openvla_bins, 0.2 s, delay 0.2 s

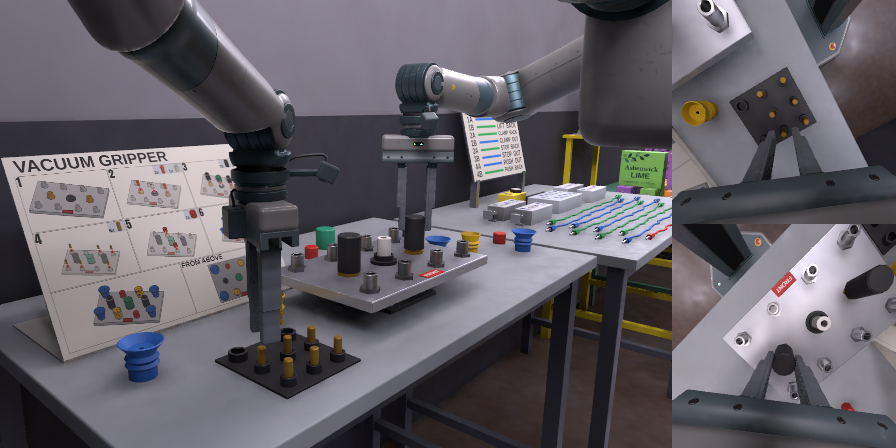R 150 -1 1053, 0 98 21, -100 -2 6, 37. L -90 131 703, 0 98 21, 44 19 -88, 30. Base. Camera 340, 0 -98 -21

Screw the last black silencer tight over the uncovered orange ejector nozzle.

128 128 129 126 130 127 106 128 128 128 128 128 128 60 128 128 128
